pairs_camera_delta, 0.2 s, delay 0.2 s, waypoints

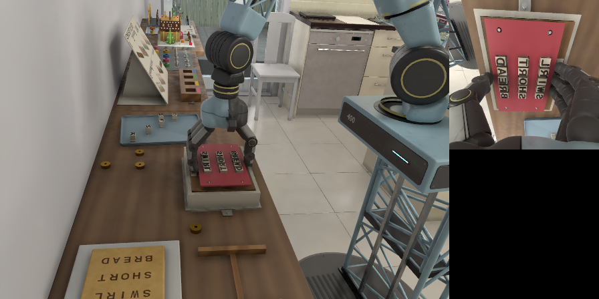R -11 25 930, -8 87 48, -99 0 -15, 118, tips 0 -74 176, 30 67 178, 0 67 178, -30 68 178. Base. Camera 545, 7 -87 -48

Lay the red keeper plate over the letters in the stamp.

position x=+0 y=+0 z=+0 rotation rx=+0.3 ry=-0.6 rz=+0.1 grip=+4 thumb thumb_x=+0 thumb_y=-2 thumb_z=+0 index index_x=+0 index_y=+1 index_z=+0 middle middle_x=+0 middle_y=+2 middle_z=+0 ring ring_x=+0 ring_y=+2 ring_z=+0 | base forward=-1 left=+0 turn_left=+0.0
